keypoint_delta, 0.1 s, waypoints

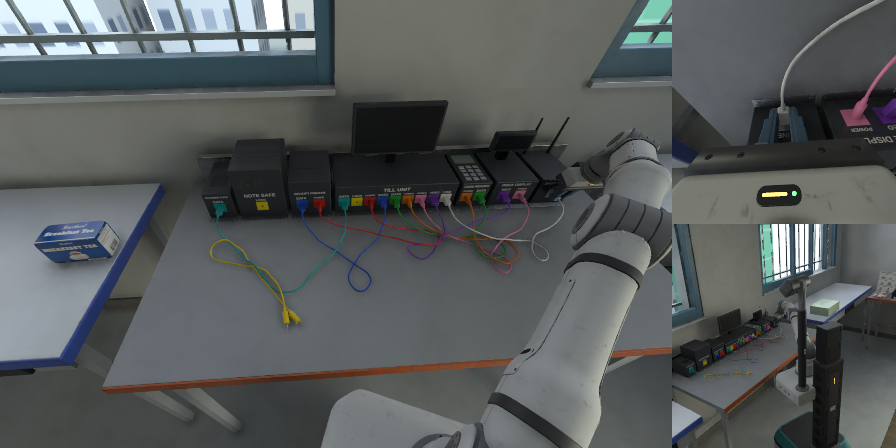R 661 554 655, -2 93 37, -100 0 -7, 15. Base. Head 17 46. Camera 603, 0 72 70, 100 0 0

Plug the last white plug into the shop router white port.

R500500499509499503491499502 B499500500 E499500
